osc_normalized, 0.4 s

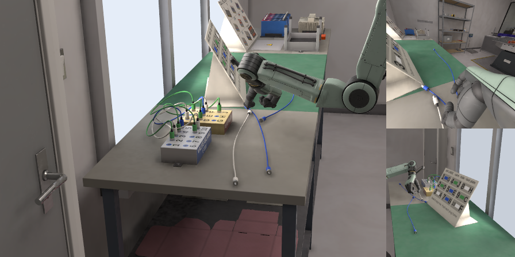R 512 -238 46, 34 -35 -87, -71 -70 1, 13, tips 22 34 128, 23 79 130, 8 52 89, -13 48 79. Base. Camera 274 1637 673, 23 -91 -35, -97 -23 -4

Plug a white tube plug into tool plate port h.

[0.049, -0.053, -0.044, 0.012, -0.004, -0.093, 0.77, 0.000, 0.000, 0.000, 0.000, 0.000, 0.000, 0.000, 0.000, 0.000, 0.000, 0.000, 0.000, 0.000, 0.000, 0.000]
